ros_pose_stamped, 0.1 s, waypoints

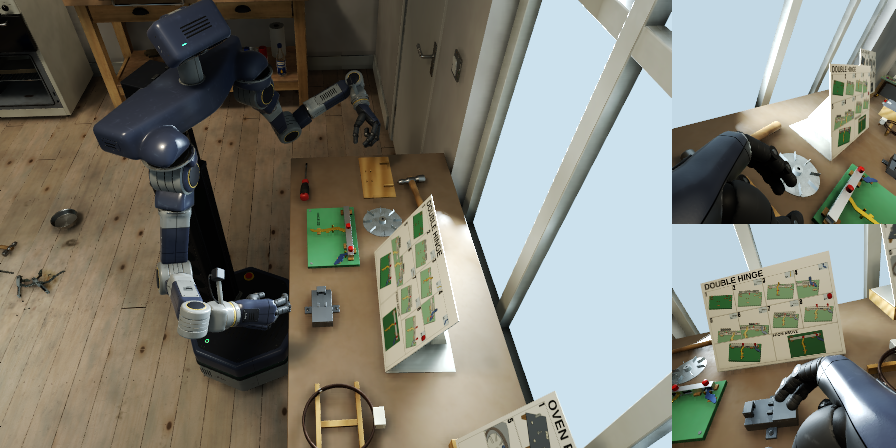R 391 -321 1033, -11 76 -64, 99 15 1, 44, tips 14 17 124, 24 77 125, 6 77 125, -10 40 66, -21 39 59. L 386 375 1040, -7 -82 -57, -100 9 0, 22, tips 15 -29 124, 24 -65 125, 6 -66 125, -10 -40 66, -22 -39 59. Base. Camera 807 -908 2077, -25 63 -74, 93 37 0
right_pose: {position: {x: 0.3914, y: -0.3214, z: 1.0328}, orientation: {x: -0.588, y: -0.687, z: -0.279, w: 0.321}}
right_gripper: {position: 0.0445}
right_thumb: {thumb_x: 0.0145, thumb_y: 0.0172, thumb_z: 0.1242}
right_index: {index_x: 0.0239, index_y: 0.0767, index_z: 0.1254}
right_middle: {middle_x: 0.0059, middle_y: 0.0768, middle_z: 0.1248}
right_ring: {ring_x: -0.0096, ring_y: 0.0399, ring_z: 0.0659}
right_little: {little_x: -0.0213, little_y: 0.0390, little_z: 0.0592}
left_pose: {position: {x: 0.3857, y: 0.3750, z: 1.0403}, orientation: {x: 0.598, y: -0.655, z: 0.312, w: 0.341}}
left_gripper: {position: 0.0220}
left_thumb: {thumb_x: 0.0147, thumb_y: -0.0285, thumb_z: 0.1243}
left_index: {index_x: 0.0240, index_y: -0.0653, index_z: 0.1255}
left_middle: {middle_x: 0.0065, middle_y: -0.0657, middle_z: 0.1249}
left_ring: {ring_x: -0.0098, ring_y: -0.0403, ring_z: 0.0656}
left_little: {little_x: -0.0217, little_y: -0.0390, little_z: 0.0591}
base: {forward: 0.0000, left: 0.0000, turn_left: 0.000}

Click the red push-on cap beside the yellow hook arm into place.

right_pose: {position: {x: 0.3863, y: -0.3680, z: 1.0412}, orientation: {x: -0.598, y: -0.655, z: -0.311, w: 0.342}}
right_gripper: {position: 0.0443}
right_thumb: {thumb_x: 0.0146, thumb_y: 0.0172, thumb_z: 0.1242}
right_ring: {ring_x: -0.0096, ring_y: 0.0399, ring_z: 0.0655}
right_little: {little_x: -0.0206, little_y: 0.0388, little_z: 0.0592}
left_pose: {position: {x: 0.3865, y: 0.3755, z: 1.0409}, orientation: {x: 0.602, y: -0.655, z: 0.309, w: 0.337}}
left_gripper: {position: 0.0222}
left_thumb: {thumb_x: 0.0146, thumb_y: -0.0286, thumb_z: 0.1243}
left_index: {index_x: 0.0239, index_y: -0.0662, index_z: 0.1254}
left_middle: {middle_x: 0.0064, middle_y: -0.0666, middle_z: 0.1259}
left_ring: {ring_x: -0.0098, ring_y: -0.0404, ring_z: 0.0652}
left_little: {little_x: -0.0213, little_y: -0.0391, little_z: 0.0586}
base: {forward: 0.0000, left: 0.0000, turn_left: -0.001}
